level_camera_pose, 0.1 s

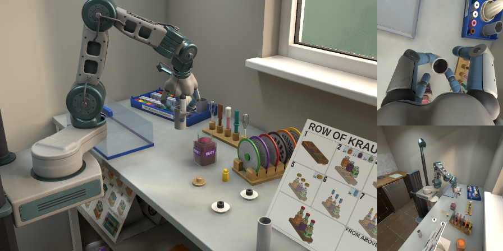R -36 547 1456, -6 91 41, 99 0 13, 37, tips 0 -28 158, 51 0 158, 0 28 159, -51 0 158. Base. Camera 701, 0 39 92, 100 1 0
R491637614494591541599500513037t500500500i500500500m500500500r500500500 B500500500

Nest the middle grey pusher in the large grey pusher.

R495635628500591542600499500022t500505498m500493498
